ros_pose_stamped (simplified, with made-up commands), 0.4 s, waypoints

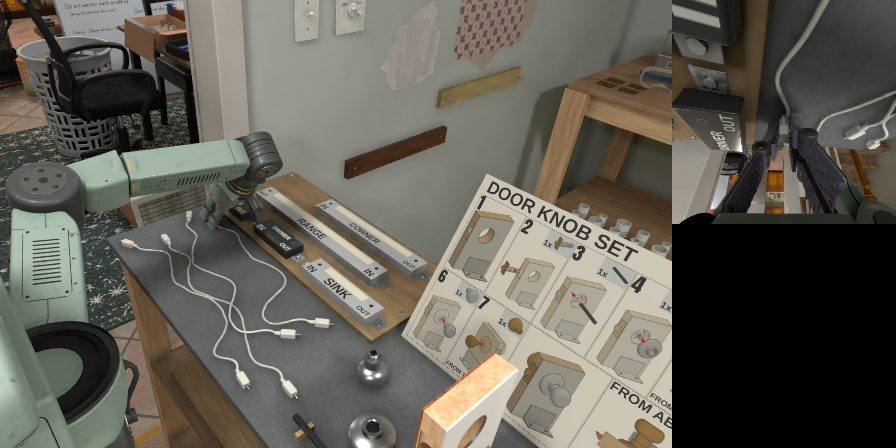R 640 481 27, -15 59 -80, -97 -25 0, 12. Base. Camera 220 -404 659, 55 62 -56, 77 -64 4
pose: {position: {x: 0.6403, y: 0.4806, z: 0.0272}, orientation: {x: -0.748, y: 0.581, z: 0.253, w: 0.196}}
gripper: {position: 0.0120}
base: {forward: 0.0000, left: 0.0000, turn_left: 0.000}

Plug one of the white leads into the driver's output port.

pose: {position: {x: 0.6491, y: 0.4830, z: 0.0697}, orientation: {x: -0.846, y: 0.520, z: 0.099, w: 0.062}}
gripper: {position: 0.0002}
base: {forward: 0.0000, left: 0.0001, turn_left: 0.000}
